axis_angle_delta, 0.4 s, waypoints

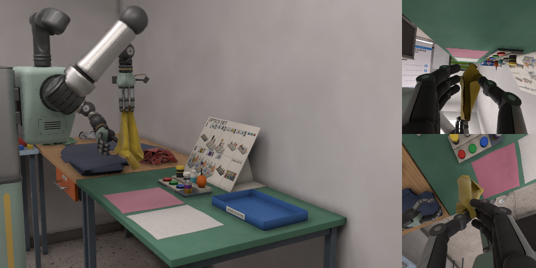R 390 16 350, 0 0 -100, -35 -94 0, 0, tips 0 -2 140, 23 11 147, 0 14 149, -23 11 146. L 390 207 141, 0 -91 -42, 100 0 1, 34, tips 0 27 145, 23 -25 147, 0 -25 146, -23 -25 147. Base. Camera -323 -1808 566, 50 85 -17, 86 -51 0

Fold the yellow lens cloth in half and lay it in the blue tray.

right position: 0.0 0.0 0.0; thumb: 0.0 0.3 -0.2; index: 0.0 0.0 0.0; middle: 0.0 -1.2 -0.4; ring: 0.0 -0.1 0.0
left position: 0.0 0.0 0.0; rotation: 0.89 -0.44 0.09 0.4; gripper: 3.4; thumb: 0.0 0.0 0.0; index: 0.0 0.0 0.0; middle: 0.0 -0.1 0.0; ring: 0.0 0.0 0.0
base: 0.0 0.0 0.0
